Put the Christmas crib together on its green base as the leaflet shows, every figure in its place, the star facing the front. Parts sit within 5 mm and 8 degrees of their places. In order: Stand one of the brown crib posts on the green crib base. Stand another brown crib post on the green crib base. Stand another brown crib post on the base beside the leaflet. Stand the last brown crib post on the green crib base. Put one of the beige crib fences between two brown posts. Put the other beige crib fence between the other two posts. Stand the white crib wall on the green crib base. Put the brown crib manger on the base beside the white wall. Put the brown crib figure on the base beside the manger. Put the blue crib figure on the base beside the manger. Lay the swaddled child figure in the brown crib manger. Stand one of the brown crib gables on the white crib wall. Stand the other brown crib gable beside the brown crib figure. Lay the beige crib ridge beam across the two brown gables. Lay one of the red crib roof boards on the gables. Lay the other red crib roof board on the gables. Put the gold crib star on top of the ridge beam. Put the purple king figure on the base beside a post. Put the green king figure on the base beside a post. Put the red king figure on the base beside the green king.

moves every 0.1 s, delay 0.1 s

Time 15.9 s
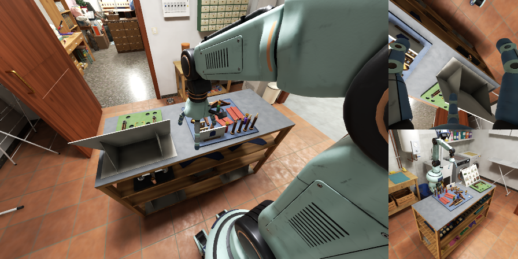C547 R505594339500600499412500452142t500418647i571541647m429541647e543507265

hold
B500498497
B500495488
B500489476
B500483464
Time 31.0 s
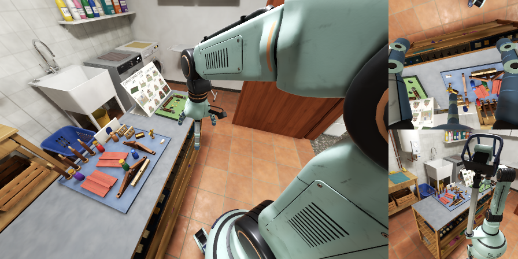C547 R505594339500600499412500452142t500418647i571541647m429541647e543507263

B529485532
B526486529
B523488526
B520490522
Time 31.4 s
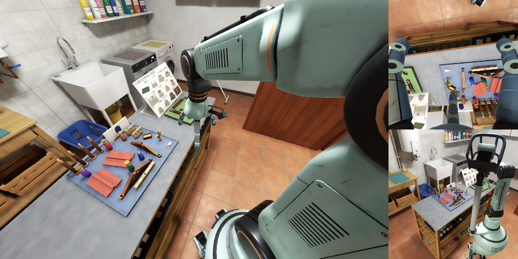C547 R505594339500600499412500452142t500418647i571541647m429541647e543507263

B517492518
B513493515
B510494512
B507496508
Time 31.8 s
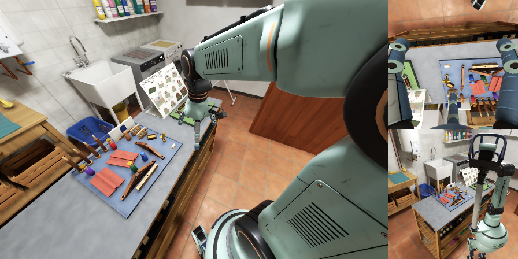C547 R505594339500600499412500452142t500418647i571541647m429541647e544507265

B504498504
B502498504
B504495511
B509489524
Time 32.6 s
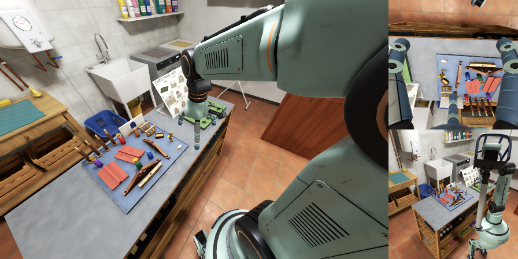C547 R505594339500600500412500452142t500418647i571541647m429541647e544507265

B527469572
B528468575
B528468574
B527470571
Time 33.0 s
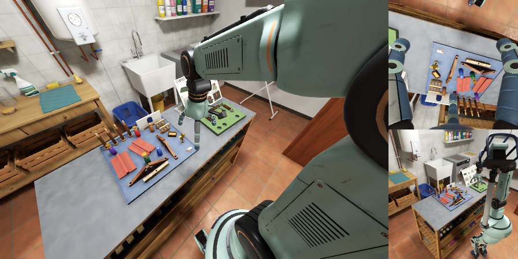C547 R505594339500600500412500452142t500418647i571541647m429541647e543507265

B525471567
B521475559
B518478550
B515483540
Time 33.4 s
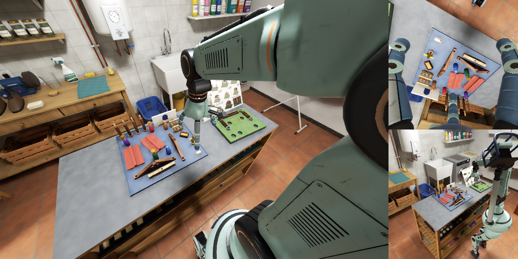C547 R505594339500600499412500452142t500418647i571541647m429541647e542507263

B510488527
B504494513
hold
hold
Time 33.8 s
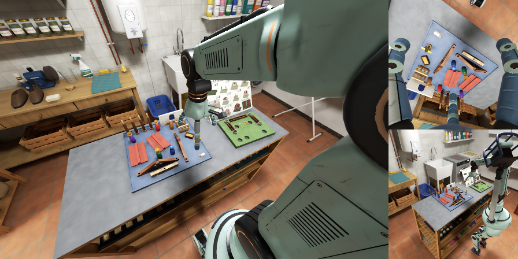C547 R505594339500600499412500452142t500418647i571541647m429541647e543507265

hold
hold
hold
hold
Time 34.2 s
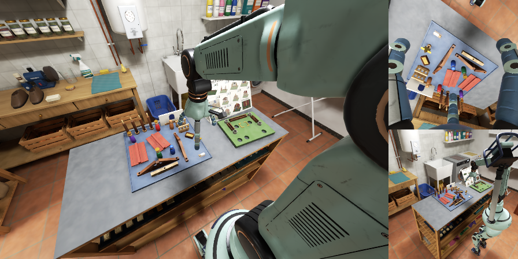C547 R505594339500600499412500452142t500418647i571541647m429541647e543507265

R498500501t500501500i499500500m501500500
R491504509501500501500t500512500i490494500m510494500
R481508518502500502500
R470512528503501502500t500510499i491495499m509495499
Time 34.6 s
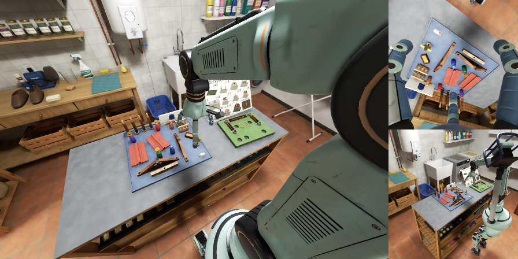C547 R502595342499600500412499452133t500426647i564537647m436537647e542507267

R462515535504501503500t500507499i491495499m509495499
R457517539505501504500t500506500i490494500m510494500
R455517542505501504500t500505500i490494500m510494500
R454517543505501505500t500506500i489494500m511494500
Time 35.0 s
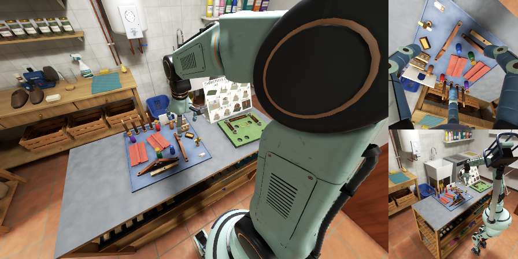C547 R485602357495600506412499453108t500436646i553530647m447530647e534511282

R454518542506501505500t500507500i490494500m510494500
R456518541506501505500t500508500i490494500m510494500
R455518542505501505500t500509500i490494500m510494500
R455517542505501505500t500509500i490494500m510494500
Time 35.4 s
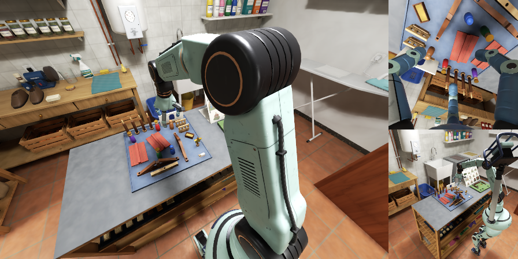C547 R465610376490599513411497454083t500445646i540523647m460523647e521520298

R455517542506501505500t500509500i490494500m510494500
R455518541506501505500t500512500i489494500m511494500
R455518541506501504500t500512500i489494500m511494500
R456517542505501504500t500512500i490495500m510495500
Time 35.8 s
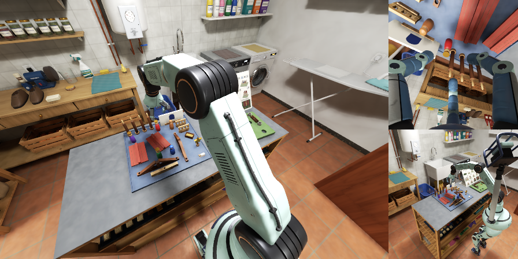C547 R445617394484597519411494455055t500458647i528516647m472516647e508535313

R459516539505501505500t500512500i495497500m505497500
R466514532505501504500t500512500i497498500m503498500
R475510523504501503500t500503499i495497498m505497498
R487504512t500511495i482490491m518490491
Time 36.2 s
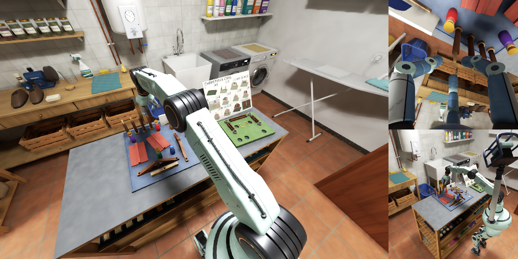C547 R429624409480595525410493456034t500473647i521512647m479512647e497558324

Rt500504499i495497498m505497498
R499499501501500501500t500512496i489493494m511493494
R500500501t500498503i510506505m490506505
R500502501t500497503
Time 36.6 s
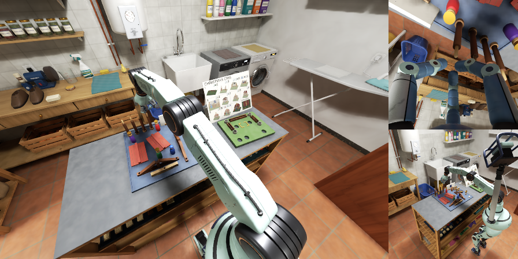C547 R427624411479594526410492456009t500482643i509505641m491505641e494564327

R499511500
R498522499500500501500
R498529499
R500531500
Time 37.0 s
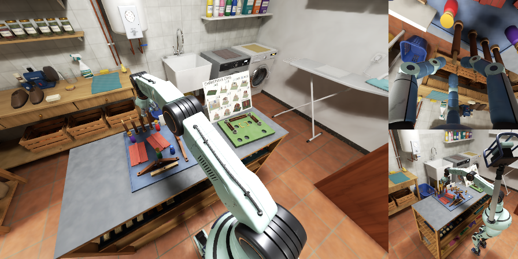C547 R426631411478594526410491456030t500477647i519512647m480512647e494565327

R500528500
R500521500
R500511500
hold
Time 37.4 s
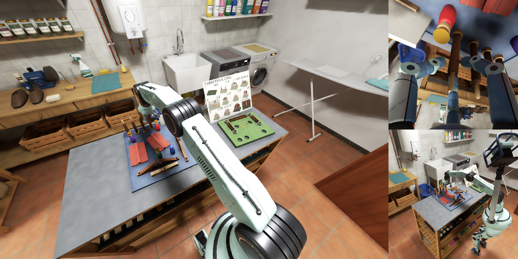C547 R426642411478594526410491456030t500477647i520512647m480512647e493567327

hold
Rt500505500i496497500m505497500
hold
Rt500505500i495497500m505497500
Rt500505500i495497500m505497500
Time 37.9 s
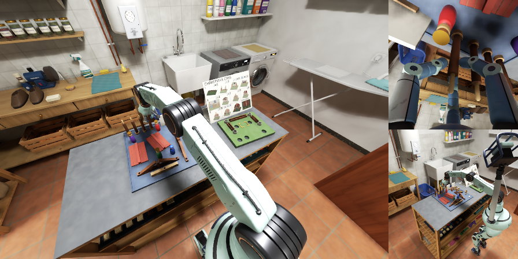C547 R426642411478594526410491456022t500482647i517509647m484509647e493567328

Rt500505500i495497500m504497500
Rt500503499i496498498m504497498
R500501500t500507496i491495494m509494494
Rt500510494i487492491m514492491
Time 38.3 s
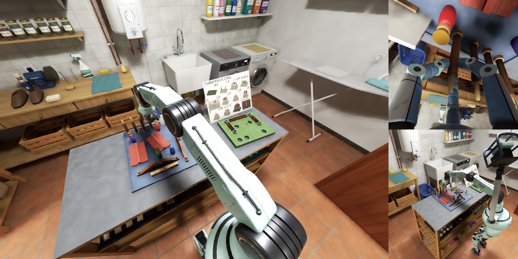C547 R426642411478594526410491456016t500484647i514508647m487508647e493567328

R500499500
R500492500i488493493m512493493
R500485500
R500480500
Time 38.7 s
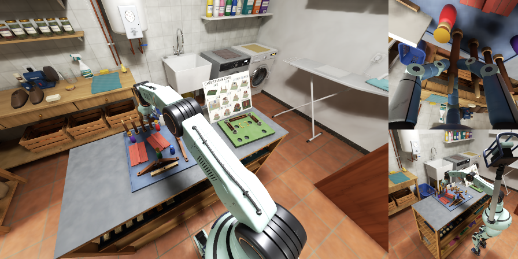C547 R426640411478594526410491456014t500485646i513508646m488507646e494567327

R500480500
R500487500t500508496i490493495m509495495
Rt500506497i492495496m507496496
hold
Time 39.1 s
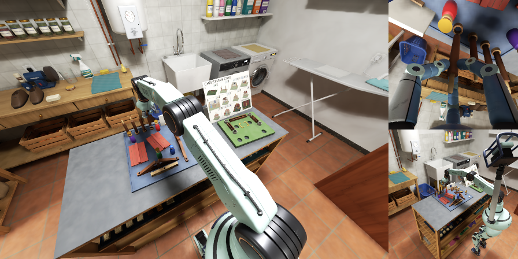C547 R426633411478594526411491456014t500485646i513508646m488507646e494565327

Rt500507497i492494496
R500497500
R500485500
R501470500
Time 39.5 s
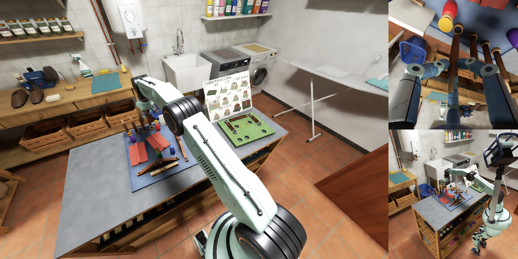C547 R426632411478594526410491456014t500485646i514507646m488507645e494565327

R508458501500501500500
R519453502500503500500
R537467502499505500500
R554484503498507499500
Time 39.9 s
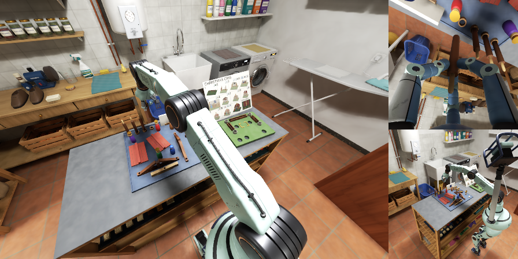C547 R432614411479594527409491459014t500485646i514507646m488507645e497559326

R562497504498509499500
R562502504498509499500t500509496i490493494m509495496
R562505504498509499500t500510495i488492493m510494495
R563505504498509499500
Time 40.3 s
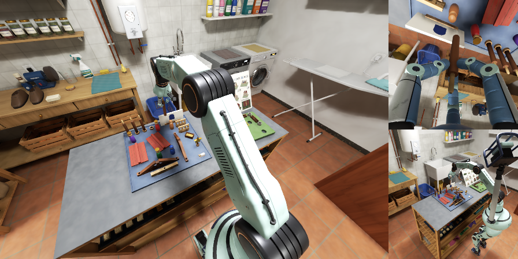C547 R459613413483595527405491471014t500485646i514507646m488507646e510542322

R563505504499509499500t500510495
R562504504499509499500
R561504504498509499500
R561505504499509499500
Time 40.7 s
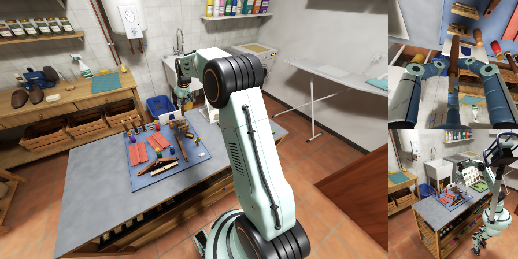C547 R486615415487595528402491484014t500485646i513507646m488507646e522534319

R562505505499509499500
R562504507499509499500
R562505509499510499500
R561505511499509499500
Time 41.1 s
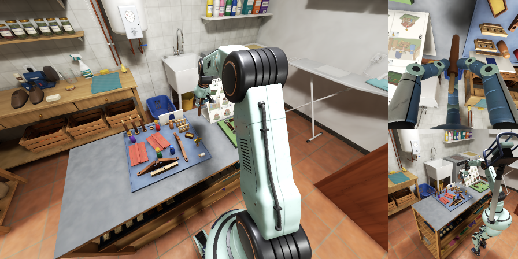C547 R514617418491596528400491498014t500485646i513507646m488507646e532531319

R562505513499509499500
R561505515500509498500
R561505516500510498500
R559505517500510499500
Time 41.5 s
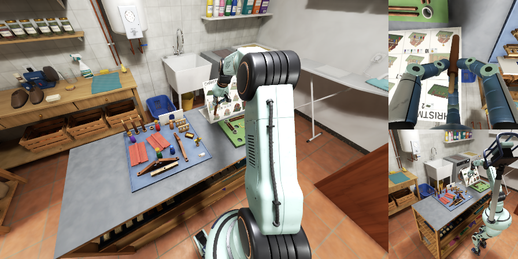C547 R541620424496596528401492512014t500485646i513507646m488507646e542533323

R559505517500509499500
R560505517501509499500
R559505517501509499500
R560505518501509499500
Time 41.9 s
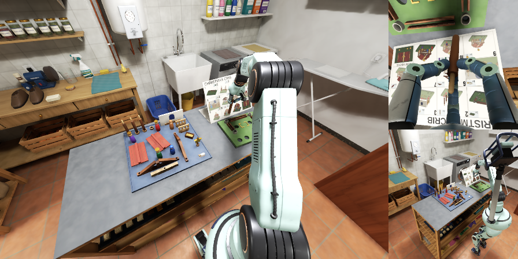C547 R567622431501596528404493526014t500485646i513507646m488507646e552540330

R560505518501509499500
R560505518501509499500
R558505517501509499500
R554506516501509500500
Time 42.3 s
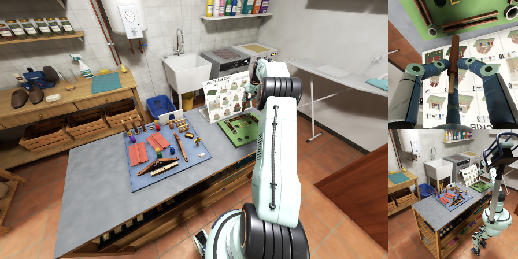C547 R593624439505596528408494539014t500485646i513507646m488507646e565553338

R538513511501506500500i488491492
R519519506501503499500
R507513503
hold
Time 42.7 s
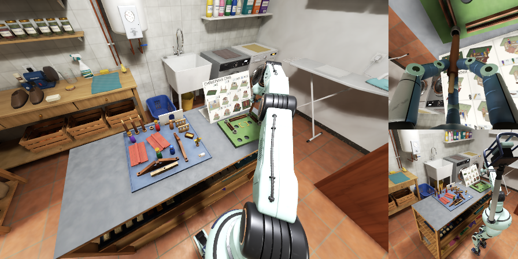C547 R607630443507596528411493546013t500485646i513507646m488507646e574571343

hold
R500500500
R501502500
R502504500500500501500
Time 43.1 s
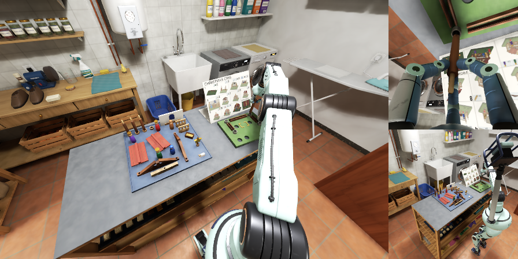C547 R608630443508596528411494546013t500485646i513507646m488507646e574572343

R502505500
R502505499500500501500
R500505499
R500506500
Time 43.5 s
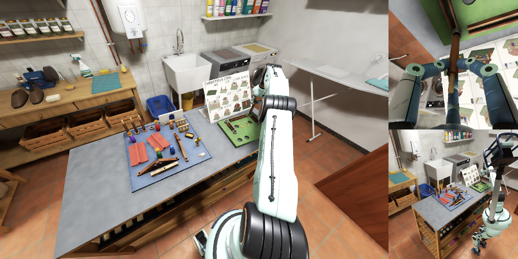C547 R609632443506596528411493546013t500485646i513507646m488507646e575573343

R500506500
R500506500
R500505500t501511495i488491493m509493495
R500506500
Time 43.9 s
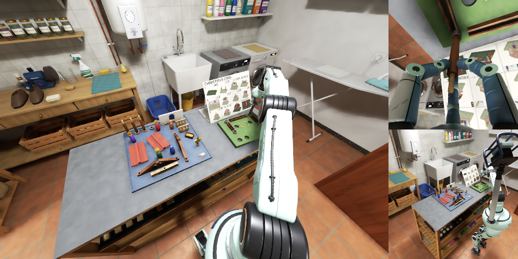C547 R608635443506596528411492546013t500485646i513507646m488507646e575573343

R500506500
R500505500
R500505500
R500505500
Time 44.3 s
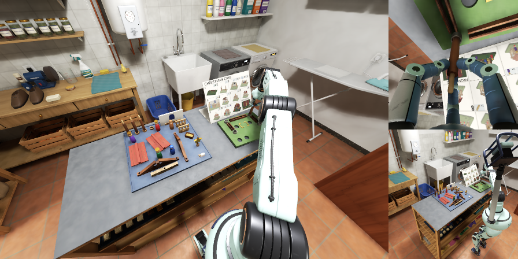C547 R609637443506596528411492546014t500485646i513507646m488507646e575573344

R500506500
R500506500
R500505500
R500505500
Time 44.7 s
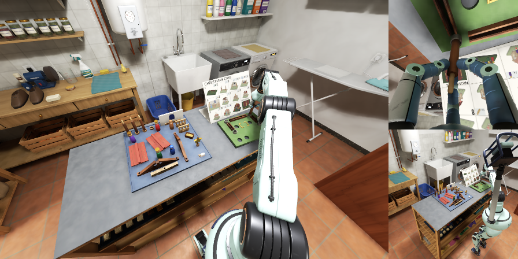C547 R609640443506596528411492546014t500485646i513507646m488507646e575573344

R500504500
Rt501511495m508494496
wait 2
Rt501508496i492493495m506496497
Rt500502499i498498499m502499499
Rt500499500i501501500m499501500
Rt500497500i503502500m497502500
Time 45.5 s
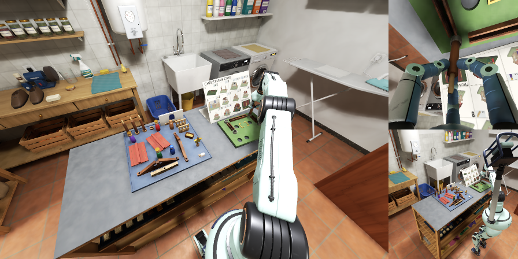C547 R609641443506596528411492546015t500484646i514508646m487507646e575574344

Rt500495500i504502500m495503500
Rt500493500i506503500m494503500
Rt500496500i504502500
hold
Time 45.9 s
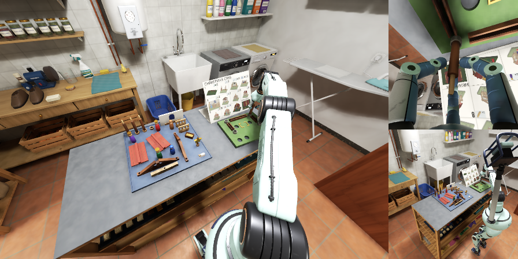C547 R609641443506596528411492546025t500479646i518510646m483510646e575574344

R500497500
R500486500i500500501
R498474499
R490463493499499501500
